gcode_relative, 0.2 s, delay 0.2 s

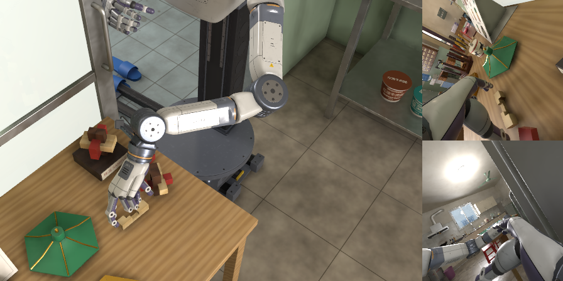R 321 -2 280, -29 94 -15, 86 33 39, 96, tips 15 -12 123, 21 106 124, 4 106 125, -13 107 122, -28 104 102. L 708 271 49, 3 27 -96, -99 13 0, 96, tips 15 12 123, 23 -105 125, 6 -106 125, -10 -40 66, -21 -39 60. Camera 1147 766 1089, -54 -34 -77, -58 82 5

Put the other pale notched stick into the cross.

T2 G91 G1 X-0.1 Y1.1 Z-8.7
